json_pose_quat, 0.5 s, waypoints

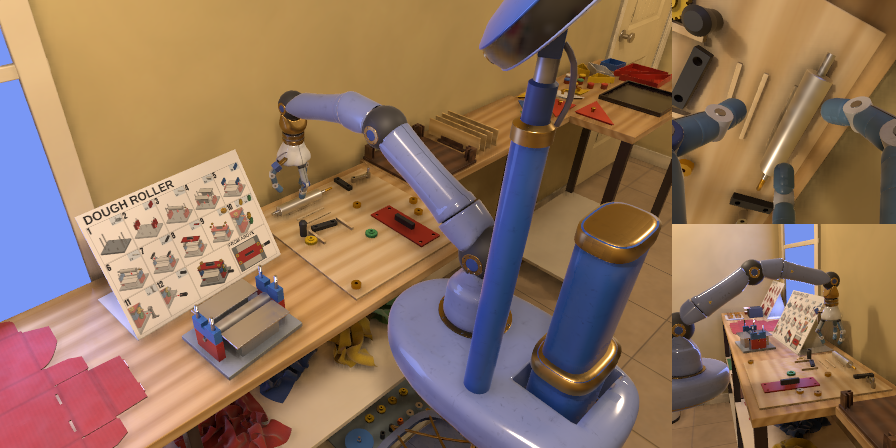R 676 28 104, 4 1 -100, 99 -12 4, 64, tips 0 -40 147, 34 20 146, -34 20 146. Base. Camera -396 796 909, 62 -53 -58, -66 -75 -1
{"arm": {"position": [0.676, 0.028, 0.104], "rotation": [0.011, 0.749, 0.662, 0.019], "gripper": 0.064, "thumb": [0.000, -0.040, 0.147], "index": [0.034, 0.020, 0.146], "middle": [-0.034, 0.020, 0.146]}, "base": [0.000, 0.000, 0.000]}

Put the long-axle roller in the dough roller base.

{"arm": {"position": [0.713, -0.008, 0.066], "rotation": [0.021, 0.711, 0.703, 0.020], "gripper": 0.063, "thumb": [0.000, -0.039, 0.147], "index": [0.034, 0.019, 0.146], "middle": [-0.034, 0.019, 0.146]}}
